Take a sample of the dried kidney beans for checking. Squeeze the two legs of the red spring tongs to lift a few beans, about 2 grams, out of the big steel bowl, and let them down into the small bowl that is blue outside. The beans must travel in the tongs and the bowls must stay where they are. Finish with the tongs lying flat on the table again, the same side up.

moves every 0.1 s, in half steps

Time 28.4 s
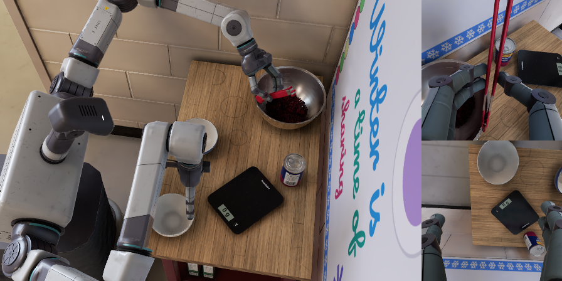C559 R487793389500600500505500600126t500425646i512574647m488574647e448758304 L545809474548566443424500435010t500514645i512488646m488486646e428770543

hold
hold
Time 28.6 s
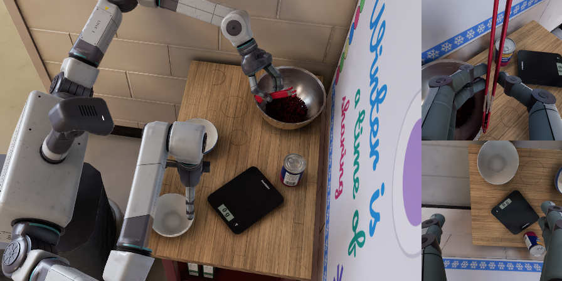C559 R487793389500600500505500600126t500425646i512574647m488574647e448758304 L545809474548566443424500435010t500514645i512488646m488486646e428770543

hold
hold
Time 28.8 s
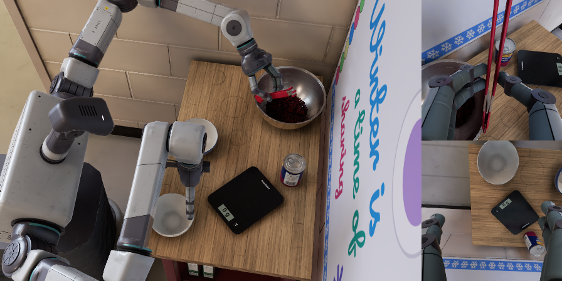C559 R487793389500600500505500600126t500425646i512574647m488574647e448758304 L545809474548566443424500435010t500514645i512488646m488486646e428770543

hold
hold
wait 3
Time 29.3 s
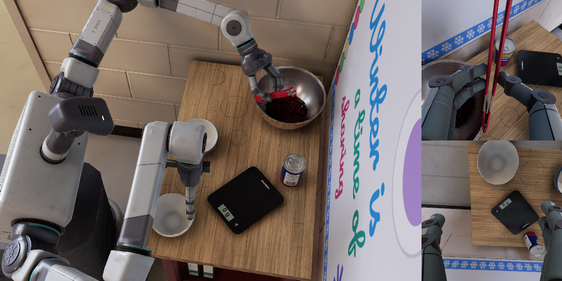C559 R487793389500600500505500600126t500425646i512574647m488574647e448758304 L545809474548566443424500435010t500514645i512488646m488486646e428770543

L487496494
L474496489
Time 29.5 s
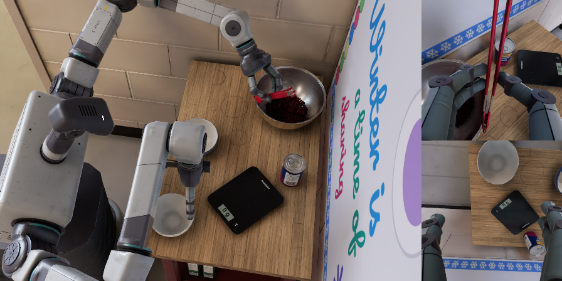C559 R488793389500600500505500600126t500425646i512574647m488574647e448758304 L544809474548566443424500435010t500514645i512488646m488486646e428770544

L455496478502498501500
L437496470
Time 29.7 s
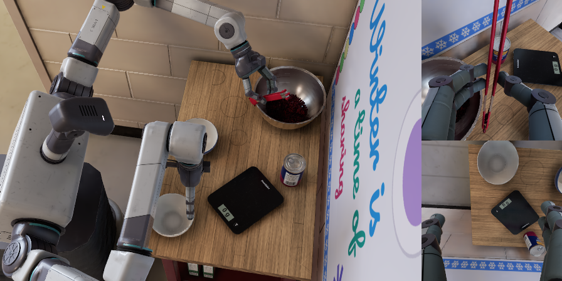C559 R487793389500600500505500600126t500425646i512574647m488574647e448758304 L539809471549567444424500435010t500514645i512488646m488486646e425770545

L419498461503498503500
L405504457505496504500
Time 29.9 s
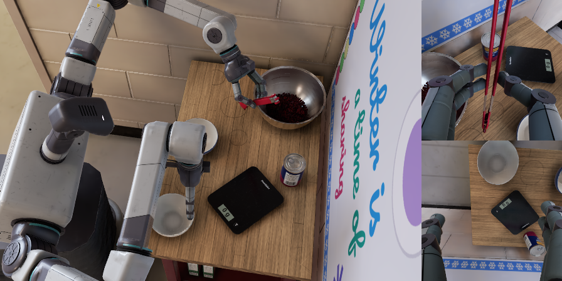C559 R487793389500600500505500600126t500425646i512574647m488574647e448758304 L530809467548568445425500434010t500514645i512488646m488486646e420770547

L404510454
L404518454503498503500
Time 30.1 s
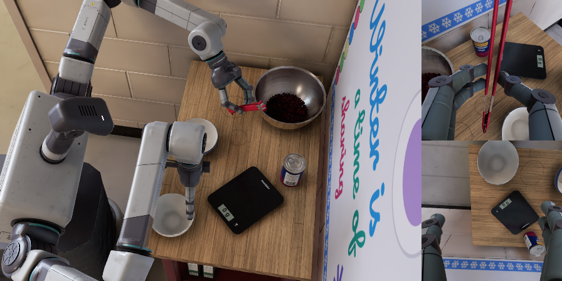C559 R487793389500600500505500600126t500425646i512574647m488574647e448758304 L521811463549569446426501433010t500514645i512488646m488486646e415771548

L408530456502498505500
L413540458505496504500
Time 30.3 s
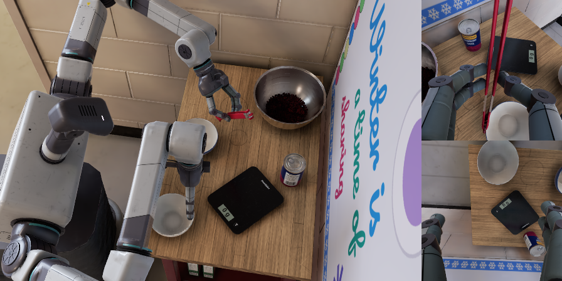C559 R487793389500600500505500600126t500425646i512574647m488574647e448758304 L511815459548570447427500432010t500514645i512488646m488486646e411772550

L424554465505496504500
L433564469
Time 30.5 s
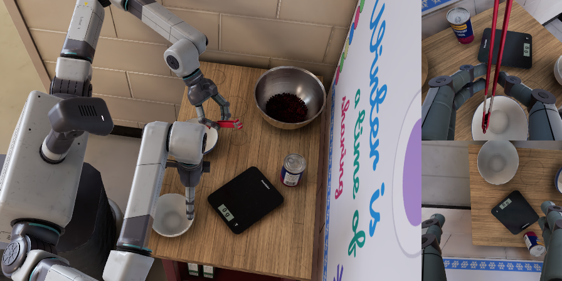C559 R487793389500600500505500600126t500425646i512574647m488574647e448758304 L504821455549571449428500431010t500514645i512488646m488486646e409772551

L449572476503498503500
L464572482
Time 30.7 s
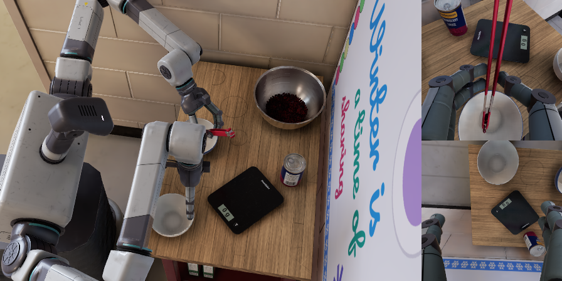C559 R487793389500600500505500600126t500425646i512574647m488574647e448758304 L500829453548572450428500430010t500514645i512488646m488486646e408773551

L479564489503500503500
L487548494
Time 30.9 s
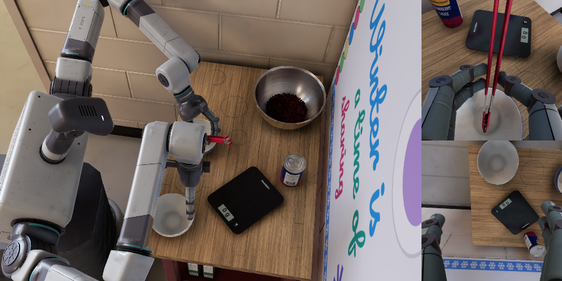C559 R487793389500600500505500600126t500425646i512574647m488574647e448758304 L498836452548573451428500430010t500514645i512488646m488486646e409772550

L491528496
L492514499
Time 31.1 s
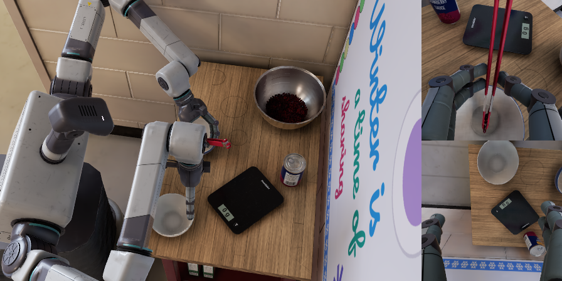C559 R487793389500600500505500600126t500425646i512574647m488574647e448758304 L497839452547573451428500431010t500514645i512488646m488486646e410771550

L496502500
L498498499
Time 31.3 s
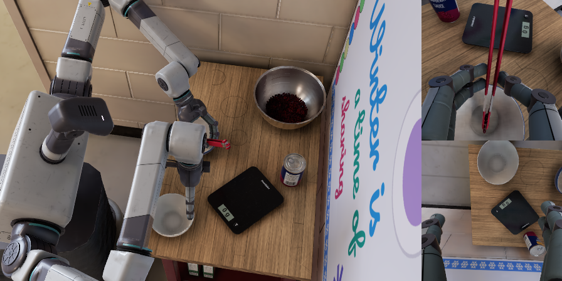C559 R487793389500600500505500600126t500425646i512574647m488574647e448758304 L497839452547573451428500431010t500514645i512488646m488486646e410771550

hold
hold
